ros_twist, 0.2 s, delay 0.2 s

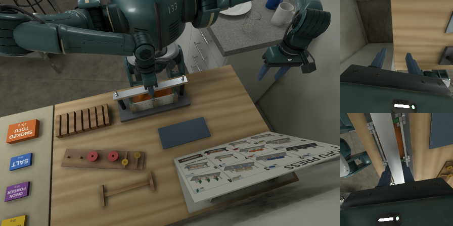R 294 -82 120, 0 -1 -100, 100 0 0, 30. L 409 351 182, 1 1 -100, -26 -97 -1, 54. Base. Camera 692 -110 669, -44 12 -89, 28 96 -1

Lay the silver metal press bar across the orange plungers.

right_twist: {linear: {x: 0.000, y: -0.001, z: -0.003}, angular: {x: 0.00, y: 0.00, z: -0.02}}
right_gripper: {position: 0.000}
left_twist: {linear: {x: 0.000, y: 0.000, z: 0.000}, angular: {x: 0.00, y: 0.00, z: 0.00}}
left_gripper: {position: 0.054}
cmd_vel: {linear: {x: 0.000, y: 0.000}, angular: {z: 0.00}}
